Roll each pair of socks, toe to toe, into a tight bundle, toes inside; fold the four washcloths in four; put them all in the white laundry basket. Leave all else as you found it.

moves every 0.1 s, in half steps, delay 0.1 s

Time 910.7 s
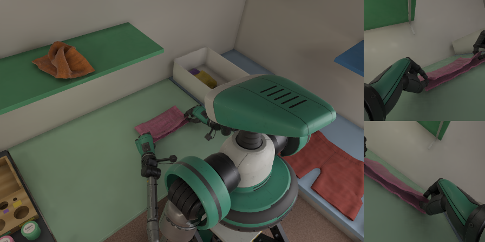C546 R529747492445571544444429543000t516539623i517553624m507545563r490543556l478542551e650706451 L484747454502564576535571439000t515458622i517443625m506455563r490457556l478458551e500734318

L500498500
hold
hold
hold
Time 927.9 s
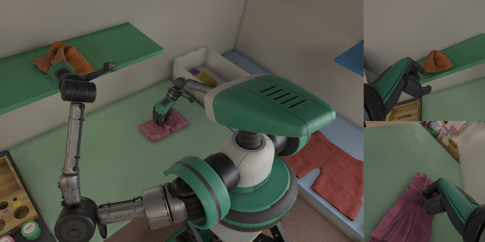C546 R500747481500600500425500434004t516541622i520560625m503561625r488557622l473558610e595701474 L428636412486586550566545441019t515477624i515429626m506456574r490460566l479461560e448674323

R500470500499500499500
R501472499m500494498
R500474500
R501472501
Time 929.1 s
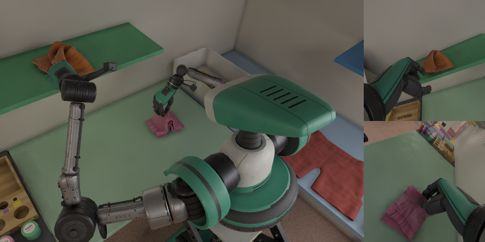C546 R500730481501600500425500434004t516541622i521560625m504560625r488555622l472557610e594695477 L428636412486586550566545441019t515477624i515429626m506456574r490460566l479461560e448674323

hold
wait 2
R501504499
R501510499
R500514500501500501500
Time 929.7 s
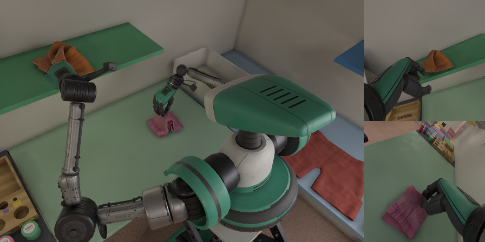C546 R500730481501600499425500434004t516541622i521560625m504560625r488555622l472557610e594695477 L428636412486586550566545441019t515477624i515429626m506456574r490460566l479461560e448674323

R500512500t501514494
Rt501512496i500490497m500495498
R500502500t501511496i500491497
Rt500507498i500493498m500496499r500501500l500502500
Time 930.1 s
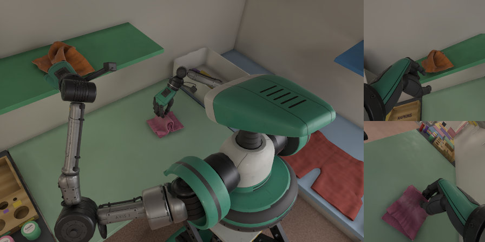C546 R500732481500600500425500434004t516541623i521560626m504560625r488555622l472557610e595696476 L428636412486586550566545441019t515477624i515429626m506456574r490460566l479461560e448674323

Rt499498500i500498499m500499499r500504500l500505500
Rt499492502i500501500m500501500r500507500l500506500
Rt499492502l500505500
Rt499493501i500502500m501501500
Ri500502500m501501500r500502500l500503500
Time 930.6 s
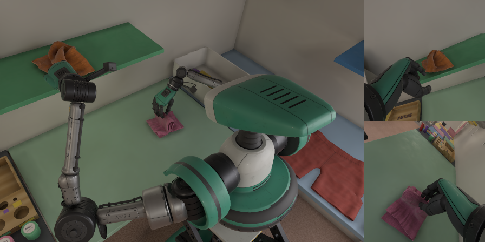C546 R500733481500600500425500434012t515534624i521561625m503561625r488561622l472562610e595696476 L428636412486586550566545441019t515477624i515429626m506456574r490460566l479461560e448674323

Rt500496500i500504500m500504500r500504500l500504500
Rm500503500
hold
Ri500502500m500502500l500502500
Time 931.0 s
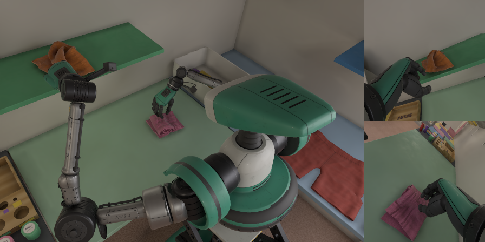C546 R500733481500600500425500434020t515529625i521564625m504564625r488565622l472566610e595696476 L428636412486586550566545441019t515477624i515429626m506456574r490460566l479461560e448674323

R500500500t500496500i500504500m500504500r500503500l500504500
Ri500503500
Rt500497500
R501500499
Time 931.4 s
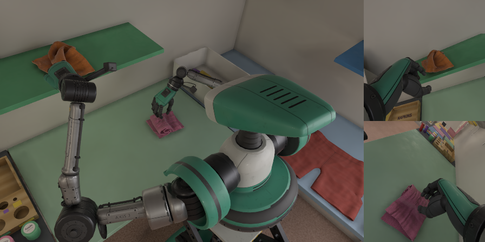C546 R500733481500600500425500434027t515526625i521568625m504568625r488568622l472570610e594696476 L428636412486586550566545441019t515477624i515429626m506456574r490460566l479461560e448674323

hold
Rt500498500i500502500m500502500r500502500l500502500
R500500500t500496500i500504500m500504500r500504500l500504500
Rm500503500
hold
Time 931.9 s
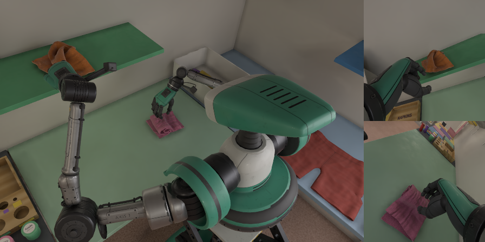C546 R500733481500600500425500434031t515524625i521570625m504570625r488570622l472573610e595696476 L428636412486586550566545441019t515477624i515429626m506456574r490460566l479461560e448674323

Ri500501500m500501500r500502500
Rt500496500i500504500m500504500r500504500l500503500
hold
hold
R500500500
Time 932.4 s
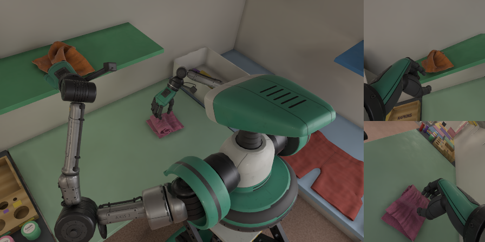C546 R500733481500600500425500434040t514519625i521575626m504575626r487575622l472577610e595696476 L428636412486586550566545441019t515477624i515429626m506456574r490460566l479461560e448674323

hold
hold
R501506499
R501512499
R501516499
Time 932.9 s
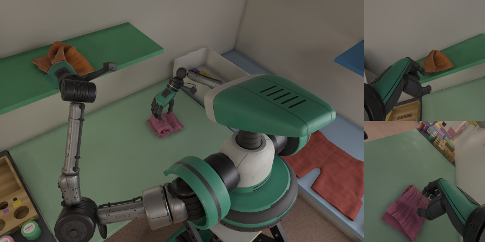C546 R500734481500600500425500434042t514518625i521576626m504576626r487576622l472577610e595696476 L428636412486586550566545441019t515477624i515429626m506456574r490460566l479461560e448674323

R500514497
R500514497
R501514499
hold
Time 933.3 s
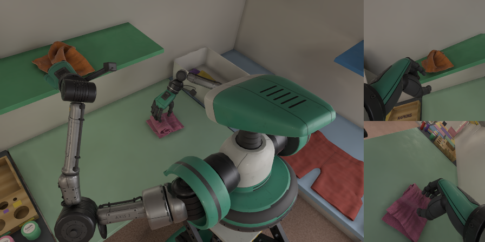C546 R500737480500600500425500434042t514518625i521576626m504576626r487576622l472577610e595698476 L428636412486586550566545441019t515477624i515429626m506456574r490460566l479461560e448674323

R500502500
hold
hold
R493502496503506494500l500501500
R486502491506510492500t501499500i500501500m500501500r500501499l500502500
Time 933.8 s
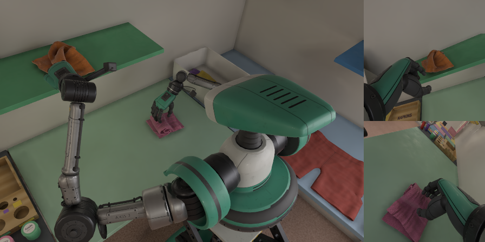C546 R500738480501600500425501434042t514518625i521576626m504576626r487576622l472577610e595698475 L428636412486586550566545441019t515477624i515429626m506456574r490460566l479461560e448674323

R482502487507512490500
R482504487507514490500t500499500i500501500m500501500r500502500e484488504
R481504488509514489500t500499500r500501500
R482502489509512489500t500498500i500501500m500501500r500501500l500501500
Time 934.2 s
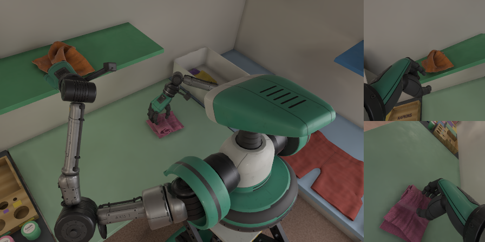C546 R496739478508600505419510442044t515517625i521577626m504577626r487578622l472579610e592697476 L428636412486586550566545441019t515477624i515429626m506456574r490460566l479461560e448674323

R485504490507512490500
R486506491507512490500t500499500
R489510494506510492500
R493512496504506493500
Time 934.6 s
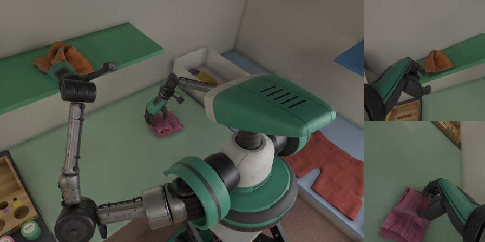C546 R493740476516598510415519450046t515516625i521577626m504577626r487578621l472580610e587695475 L428636412486586550566545441019t515477624i515429626m506456574r490460566l479461560e448674323

R496514496503504494500
R496514498503504494500
R499516499
R500516500
